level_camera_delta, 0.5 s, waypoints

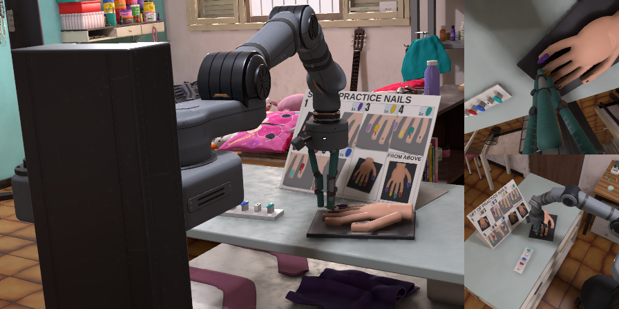R 195 527 1700, -3 100 1, 97 3 -24, 16. Base. Camera 577, -1 23 97, 100 7 0

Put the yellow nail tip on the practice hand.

R502509499500500500491
